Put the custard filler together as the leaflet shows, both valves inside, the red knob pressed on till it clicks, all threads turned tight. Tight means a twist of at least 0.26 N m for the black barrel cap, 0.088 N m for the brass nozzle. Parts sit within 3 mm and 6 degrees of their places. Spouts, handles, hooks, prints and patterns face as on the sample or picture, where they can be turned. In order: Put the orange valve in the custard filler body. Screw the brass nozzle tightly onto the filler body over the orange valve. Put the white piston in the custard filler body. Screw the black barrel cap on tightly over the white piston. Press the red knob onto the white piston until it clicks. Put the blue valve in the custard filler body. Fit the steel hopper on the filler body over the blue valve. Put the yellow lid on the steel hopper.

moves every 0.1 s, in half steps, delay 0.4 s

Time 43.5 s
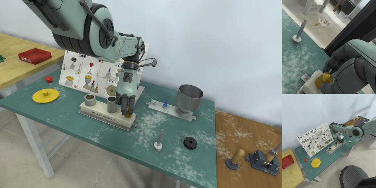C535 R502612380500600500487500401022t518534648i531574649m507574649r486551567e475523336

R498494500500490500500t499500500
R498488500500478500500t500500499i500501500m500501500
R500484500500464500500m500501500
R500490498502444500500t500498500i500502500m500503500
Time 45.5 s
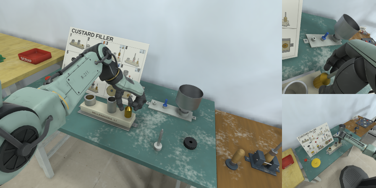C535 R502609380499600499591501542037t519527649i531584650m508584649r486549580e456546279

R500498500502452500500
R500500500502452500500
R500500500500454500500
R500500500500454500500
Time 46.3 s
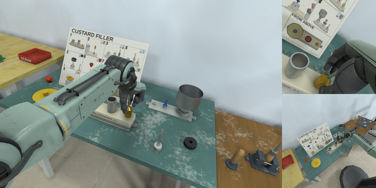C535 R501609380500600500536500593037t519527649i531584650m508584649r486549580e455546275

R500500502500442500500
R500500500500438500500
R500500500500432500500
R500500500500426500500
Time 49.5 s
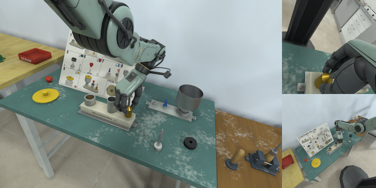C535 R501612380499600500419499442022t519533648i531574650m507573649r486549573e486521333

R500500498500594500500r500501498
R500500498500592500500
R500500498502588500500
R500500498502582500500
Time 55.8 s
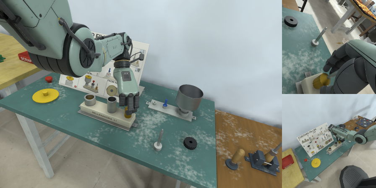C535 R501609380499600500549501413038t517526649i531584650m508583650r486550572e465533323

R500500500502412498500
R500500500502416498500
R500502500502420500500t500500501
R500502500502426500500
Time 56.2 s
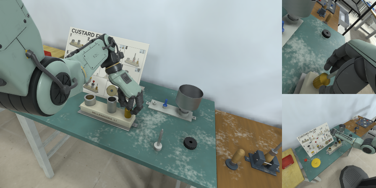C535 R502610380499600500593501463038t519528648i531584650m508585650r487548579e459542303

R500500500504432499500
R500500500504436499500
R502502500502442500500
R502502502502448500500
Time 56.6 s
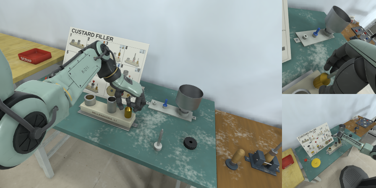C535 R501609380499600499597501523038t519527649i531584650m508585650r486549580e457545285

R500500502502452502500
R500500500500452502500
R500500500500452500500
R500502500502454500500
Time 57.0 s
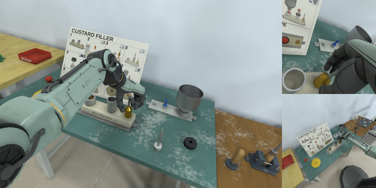C535 R502609380500600499580501560038t519528649i531584650m508585650r486549580e455546277

R500500498502454502500
R502500500502454500500t500502500m500499500
R502504500500456500500t500506500i500497501m500495500
R500512500500460500500t500506500m500494500
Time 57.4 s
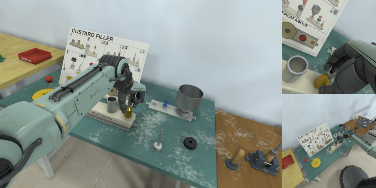C535 R501609380500600499553501585038t519528649i531584650m508585650r486549580e454546274

R500512500500470500500t500506500i500495500m500494500
R500508500500480500500t500501500i500493500m500494500
R500506500500490500500i500493500m500497500
Ri500494499m500500499
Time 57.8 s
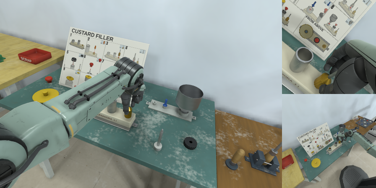C535 R501611380500600500517500599030t519532649i531582650m508580650r486549580e456546277

R500502500t501511498m500495498r500500499
Rt502523494i498492497m499489496r500500497
Rt503529491i498489496m499487495r500500496
R500500500500504500500t503525492i498490497
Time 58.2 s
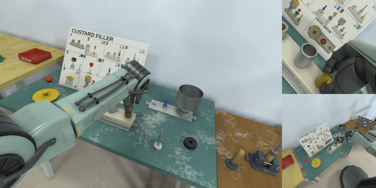C535 R501612380500600500508500600026t519532649i531576650m508577650r486549579e457546278

R500500500500510500500t503528491i498488496m500487495r500500497
R500500500500522500500t504530489i498487495m500485494r500500497
R500500500500538500500t505532488i498486495m499484493r500500497
R502500500500546500500r500501497
R502500500500546500500m499483493r500501497
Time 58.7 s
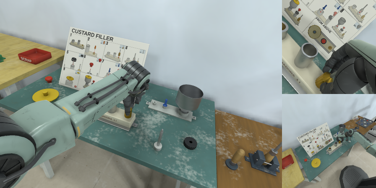C535 R501612380500600500509500600023t519534649i531575650m508576650r486549576e457546278

R502500502500546500500t509531489r500501497
R502500500500548500500
R500500500500488500500t512531489r500501498
hold
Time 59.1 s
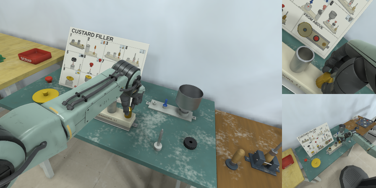C535 R501612380499600500537500593021t515536648i532574649m507577650r486549571e455546275

Rt514531489i496486495r500502498
hold
hold
Rt508521494i498490497m500489496
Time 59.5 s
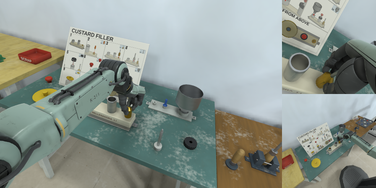C535 R501612380499600500549500587021t514536648i532574649m508576650r486550568e454546274

Rt502505499i500498499m500497499
R500500500500500500500t500499500i500501500m500501500
hold
Ri500501500m500501500
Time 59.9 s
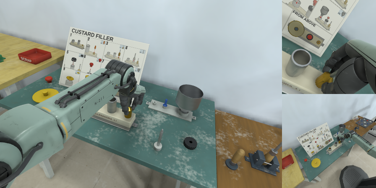C535 R501612380499600500544500590021t516535648i531575650m508576650r486552567e454546274

R498498500t501500500
R502488498500498500500t501497500i500504500m500503500
R506480497t502494500i500507500m500507499r500498505
R518476489500498500500t503495500i499506500r500496508
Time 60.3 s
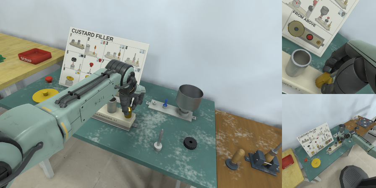C535 R501612380499600500544500590025t515533649i532577650m508578650r486552567e454546274

R531474480500498500500t502498500i499502500m500503500r500497508
R545472468500496500500t502500500i499500500r500499507
R552468459500494500500t501501500m500499500
R553468454500492500500r500500503
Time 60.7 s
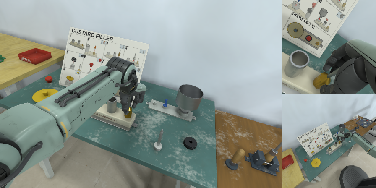C535 R503608379499600500543500590037t518528649i531583650m508584650r487550572e454546274

R547472455498494500500
R537478465498496498500r500500501
R526482475500496498500
R514490487
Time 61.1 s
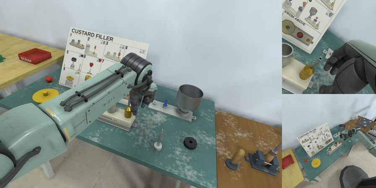C535 R512602372499600501539500592036t519528649i531583650m508584650r487549578e454546273

hold
R500500500498500500500
hold
hold
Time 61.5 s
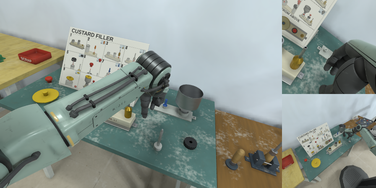C535 R520598365500600501536499593036t519529649i531583650m508584650r486548579e453546273

hold
Rt500496501i499506502m500495498
Rt500483502i497520503m499480484
Rt500471501i494528501m499470461
Rt501467498i492531497m500478455
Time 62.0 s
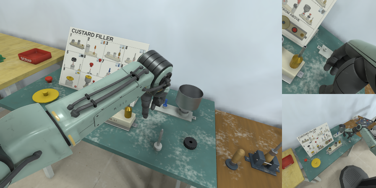C535 R520598364499600500536500593036t519529649i531583650m508584650r486549579e454546274

Rt501475497i493522496m501491466
Ri495511497m501499479
Rt500495499m500499490
Rm500500495
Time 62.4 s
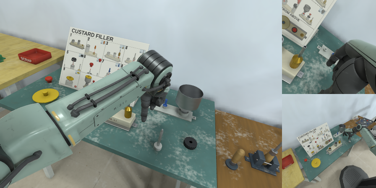C535 R520598364499600500536500593064t519500650i524614651m507554611r486549579e454546274

Rt500501500i500498500
R504500497t500505501i500495501
R509500492500498500500t500508501i500493501
R514500489t500510501i500494500
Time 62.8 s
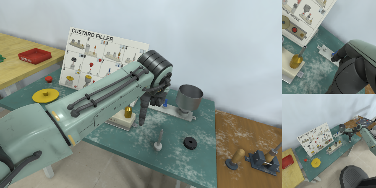C535 R520598364499600500536500593083t520487647i520625648m508552590r486549579e454546274

R516498487500498500500t500510500i500495499
R519498483500496500500t499510500
R523500480t500510500i500499498
R525500478500496500500t500511500i500497499
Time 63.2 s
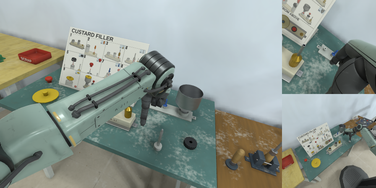C535 R522598363499600500535500594067t520496649i520611652m508553590r486549580e454546274

R528498475t500511500i500493500
R532500472498496498500t500510500i500491500
R532500472498494498500t500510500i500490500
R530498473500494500500t500509500i500490500
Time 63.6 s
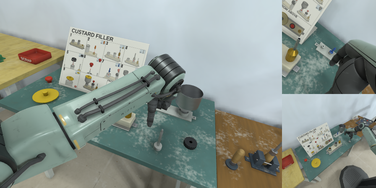C535 R527597359499600500532500595053t520509649i520608650m508553590r486549580e455546275

R528498475500494500500t500509500i500490500
R525500478t500509500i500490500
R519498483500498500500t500509500i500489500
R516500485500496500500t500502500i500494500
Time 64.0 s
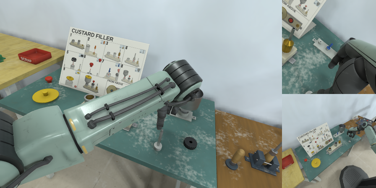C535 R534597353500600500529500596034t520521649i520596650m508553590r486549580e457546276

R512504488t500503500i500494500
R507510493t500503499i500494499m500500499
R502512498t501511497i502488497m500500497r500500497
Rt500499500i500498500m500499500r500500501
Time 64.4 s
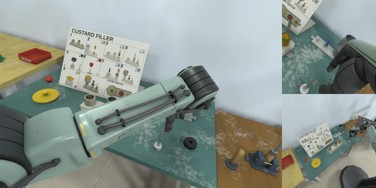C535 R538597349500600500526500596019t520531649i520585651m508553590r486549580e459546277

Rt499498501i499502501m500500501r500500501
R500500500500498500500
hold
R500500500
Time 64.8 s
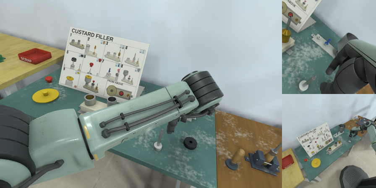C535 R539599347500600500525500597008t520537647i521575649m508552588r487548578e460546277

R498502500
R490508502
R483516505
R481524505
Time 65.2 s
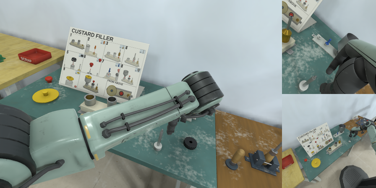C535 R539599347500600500524500597014t519533649i520579650m508552589r486549580e460546278

R481528505
R487532504
R492532501t500503500i500497500
R496524501500498498500t500506500i501494500
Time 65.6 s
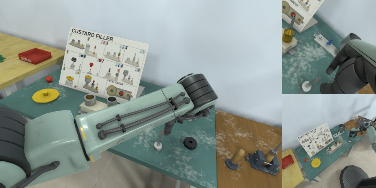C535 R536602348500600500524500597013t519533649i520579650m508552589r486549580e458546277

R498514500i501494500
R498508500500500500500t500505500i501494500
Rt500505500i500494500
Rt500505500i500494500
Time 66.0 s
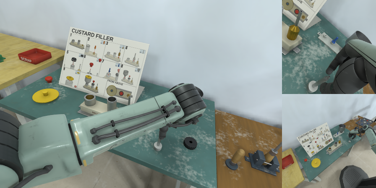C535 R534609349500600500524500597009t519536649i521576651m508552589r486549580e457546276

R500498500500502500500t500505500i501494500
R500500500t501502499i501496499
Rt501506498i501493497m500500498r500500498
Rt501509496i501491496m500500496r500500496
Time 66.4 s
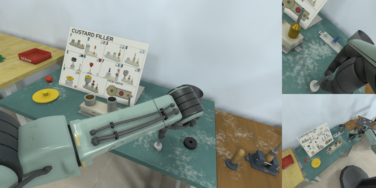C535 R534610349500600500524500597000t519541649i521569651m508553589r486549580e457546276

Rt501509497i501492497
Rt501510497i502491497m500500496r500500496
Rm500500496r500500497
R500496500t501509498m500500496r500500497
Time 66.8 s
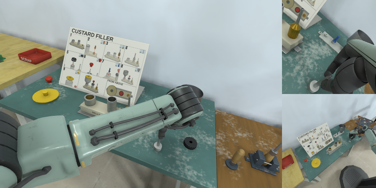C535 R534610349500600500525500597000t520542649i522568650m508553587r486549578e457546276

R498486502m500500496r500501497
R495476509
R486470527502500500500m500500497r500501497
R477466544m500500497r500501497
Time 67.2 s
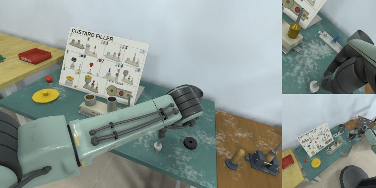C535 R534610349500600500525500597000t519542648i522568650m508553583r487549574e457546276

R470462560502500498500
R464458573502498498500m500501498r500501498
R460458578504498499500
R459458578504500499500
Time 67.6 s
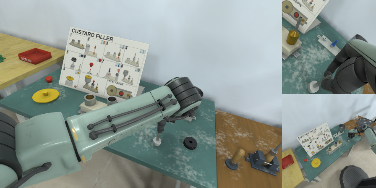C535 R531604355500600501525499597000t519542649i522568650m508553578r486550569e457546276

R457456578504500499500
R452456575506500499500
R443458569
R435458562
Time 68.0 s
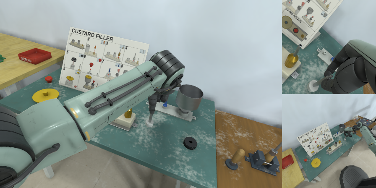C535 R522594371502600502524498597000t519542649i522568650m508554576r486551568e459546279

R427460547
R418462530
R413470511500500502500
R415480492497500505500
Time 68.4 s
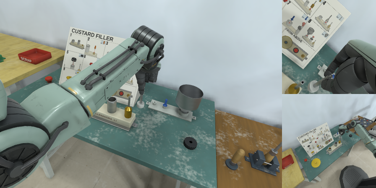C535 R510585387503600504524495597000t519542649i522568650m508554576r486551568e460545283

R428492484495500505500
R446502483494500503500
R467512487496500503500t502509498r500501500
R487516496
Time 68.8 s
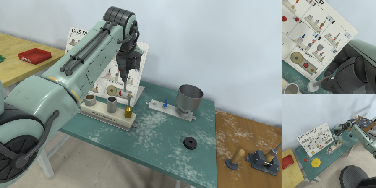C535 R493579391503600504525496597000t519542649i522568650m508554576r486551567e458546282

R498512498498500502500
hold
R500500500
hold
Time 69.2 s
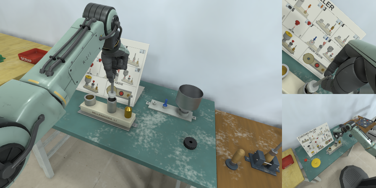C535 R483580388501600501525499597000t520542649i522568650m508554576r486552567e455546278

hold
R502502498
R504504497
R502508498
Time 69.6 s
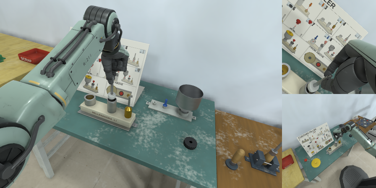C535 R483581388500600500525500597000t520542649i522568650m508554576r486552567e456546278

R500510500
R500510500
R500508500t503509497
R500508500
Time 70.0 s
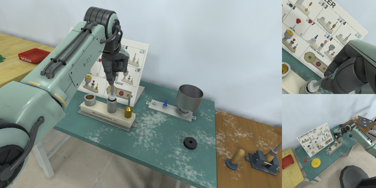C535 R483582387500600500525500597000t520542649i522568650m508554576r486552567e455546277

R500508500
R500506500
hold
hold
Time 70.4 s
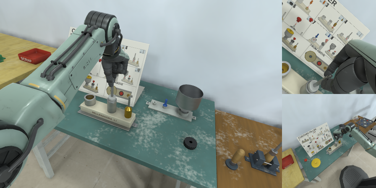C535 R483584387500600500525500597000t520542649i523568650m508554576r486552567e455546277

R500516500t502514496i501488496
R500528500t503516495i502485495
R498534498
R498534500
R500536500
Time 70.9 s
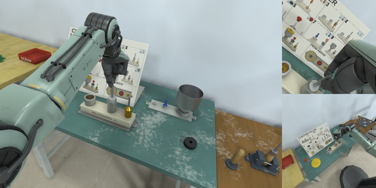C535 R483585387500600500525500597000t520542649i523568650m508554576r486552567e455546277

R500534500
R500534498
R500534498
R500530498
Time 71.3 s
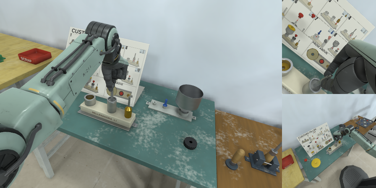C535 R483591388500600500525500597000t520543648i522568650m508554576r486552567e455546276

R500524498
R500516500
hold
hold
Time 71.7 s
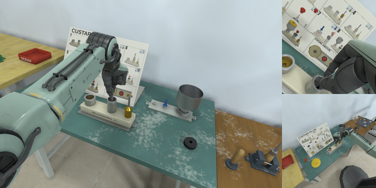C535 R483598387500600500525500597000t520543648i522567650m508554576r486552567e455546275

R500500500
hold
hold
hold
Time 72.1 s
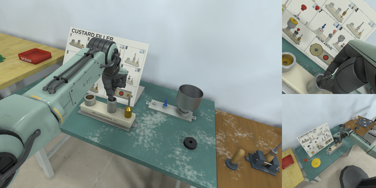C535 R483600387500600500525500597000t520543649i523567650m508554576r486552567e455546275

R500500500
hold
hold
hold
hold
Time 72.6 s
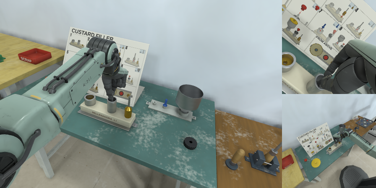C535 R483600387500600500525500597000t521543649i523567651m508554576r486552567e455546275

R500504500t501507498i501493498
R500506500500498500500t500499500i500501500
R500506498
hold
R500502500t500499500i500500499
R500498500t500498500i500501500
R504488499t500494500i499506500m500500501r500499501
R510476498t500492500i498511500m500498504r500498506
R523466492t499494500i498508499m500497506r500497508
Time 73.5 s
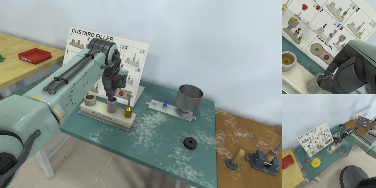C535 R483600387500600500524500597001t520541649i522569651m508554576r486552567e455546275

R542460485t499498500i499503500m500499509r500498508
R559458478r500499506
R573460473i500499500m500501505
R578478472r500500502
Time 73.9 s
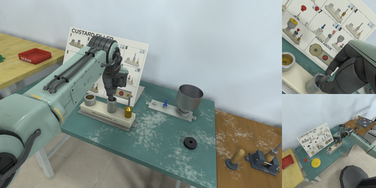C535 R485597387500600500524500597011t520535649i521577650m508552579r487550571e455546275

R579500474m500500503
R579524474
R579542474
R571548476
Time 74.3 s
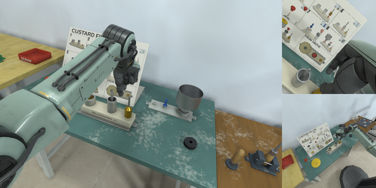C535 R499588382500600501524499597012t519534649i521578650m508552587r487548579e456546277

R561546477m500501500
R548538482500502498500
R534526488
R517514493
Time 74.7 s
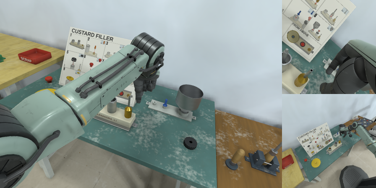C535 R514593377499600500524500597012t519534649i521578650m508552589r487548579e458546279

hold
hold
hold
Rt500499500i500503500m500500501
